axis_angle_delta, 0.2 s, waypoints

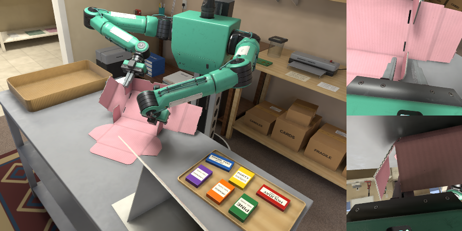R 537 -176 967, 83 11 -55, -13 99 0, 2. L 598 56 885, -63 -10 -77, -13 99 -3, 36. Base. Camera 1412 532 1528, -75 -38 -55, -49 87 6

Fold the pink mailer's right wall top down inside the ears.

right position: 0.0 0.0 0.0; rotation: -0.31 0.95 0.00 0.4; gripper: 0.0
left position: 0.0 0.0 0.0; rotation: -0.30 0.95 0.00 0.4; gripper: 5.6
base: 0.0 0.0 0.0
